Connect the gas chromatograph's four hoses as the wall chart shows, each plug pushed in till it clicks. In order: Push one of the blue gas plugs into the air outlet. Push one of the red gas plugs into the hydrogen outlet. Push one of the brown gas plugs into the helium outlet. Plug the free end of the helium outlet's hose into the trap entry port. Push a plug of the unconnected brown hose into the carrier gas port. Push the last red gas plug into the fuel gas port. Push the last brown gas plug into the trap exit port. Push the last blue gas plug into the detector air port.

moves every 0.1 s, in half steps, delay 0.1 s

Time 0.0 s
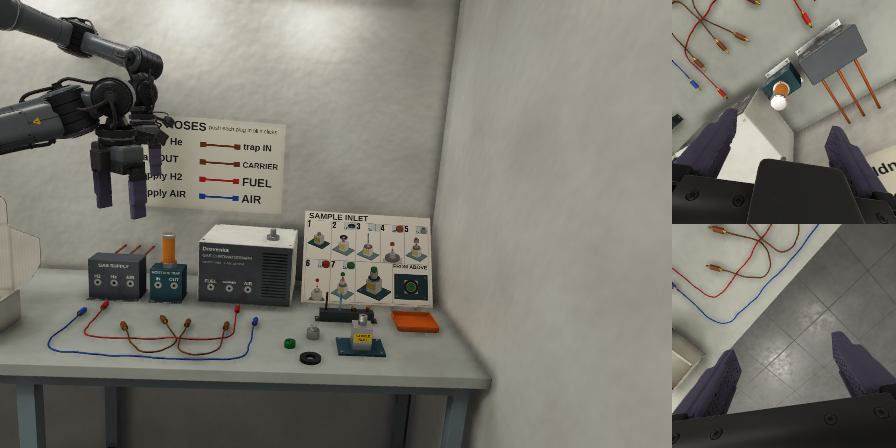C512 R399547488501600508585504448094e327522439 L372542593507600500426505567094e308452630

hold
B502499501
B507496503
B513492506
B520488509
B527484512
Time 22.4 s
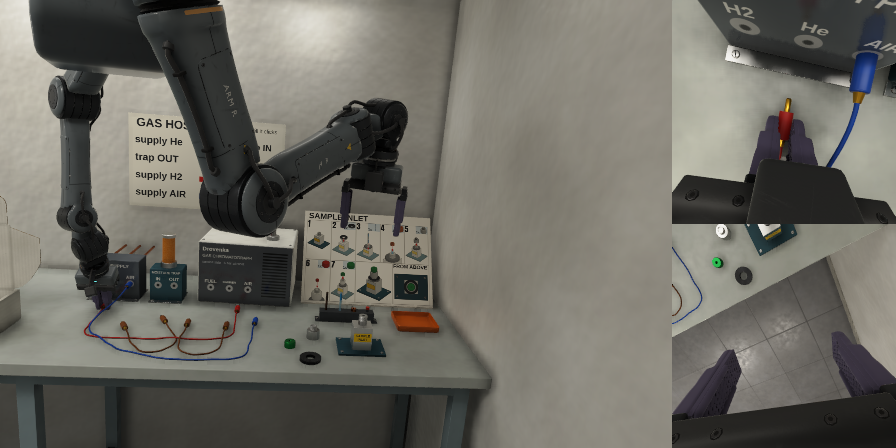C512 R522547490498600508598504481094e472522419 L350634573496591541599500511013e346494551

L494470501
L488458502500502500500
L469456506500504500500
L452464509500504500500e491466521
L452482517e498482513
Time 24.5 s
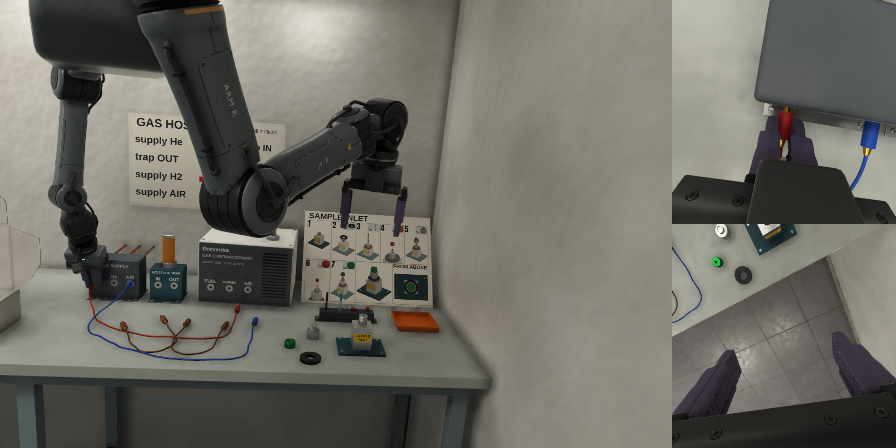C512 R522547490498600508598504481094e472522419 L337624585497591541600500508013e343484558

L497486548
L496484550512500500500
L496484555
L496484555513500502500
L498486545
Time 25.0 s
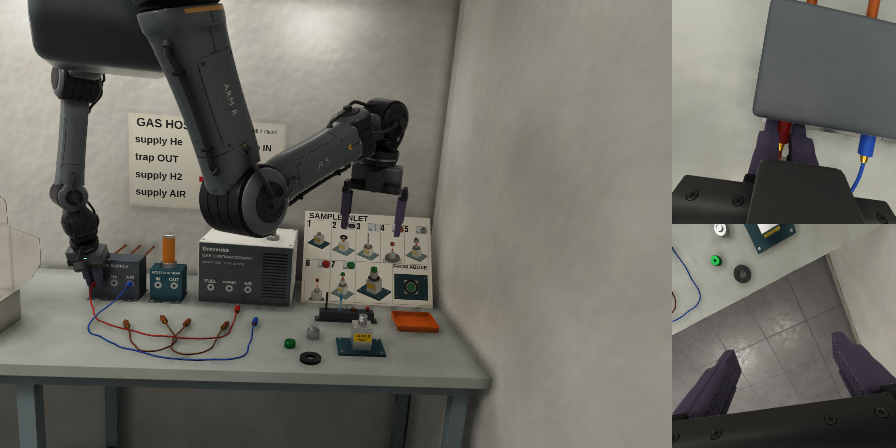C512 R522547489498600508598504481094e472522419 L337623588497591541600500508014e343483559

L498490533507500501500
L498496517504500500500
L501500502500500500500
L501504490498500501500
L502506487
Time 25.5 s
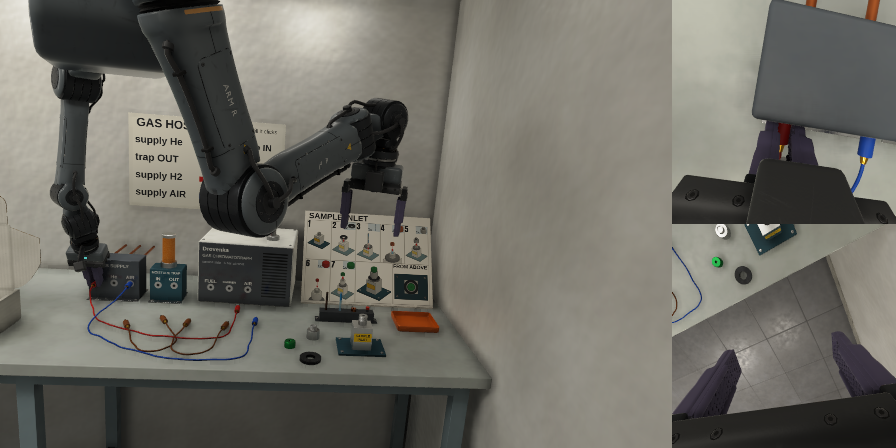C512 R522547490498600508598504481094e472522419 L337623587497591541600500508013e343483559

L502506487497500499500
hold
hold
L501502497500500500500
hold
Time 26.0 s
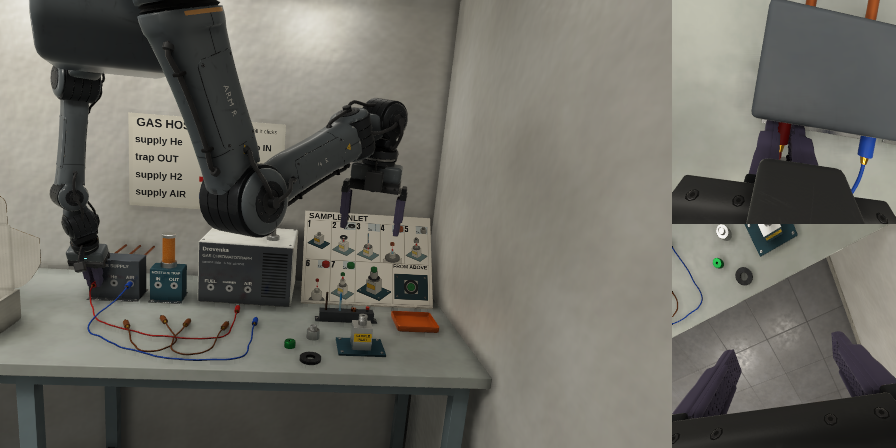C512 R522547490498600508598504481094e472522419 L337623587496591542600500508013e343484558

hold
hold
L500502496498500501510
hold
hold
hold
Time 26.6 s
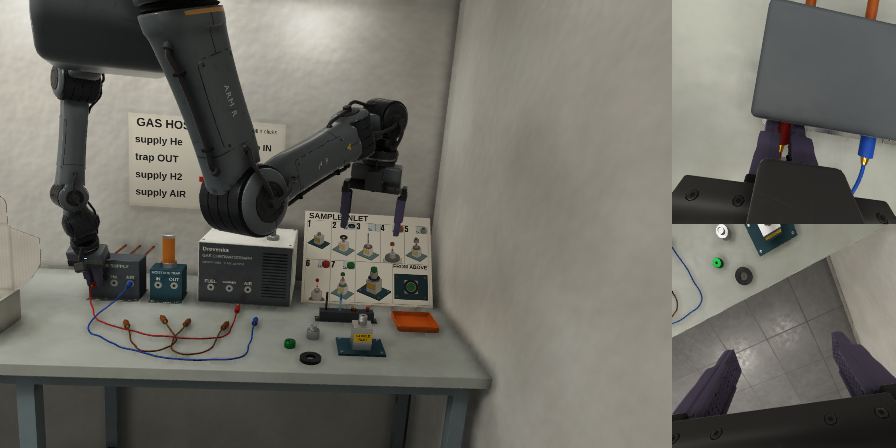C512 R522547490498600508598504481094e472522419 L337623587496591542600501508013e343484558

L501500497
hold
L500496500
L500490488497500499500
L507480475496498497500
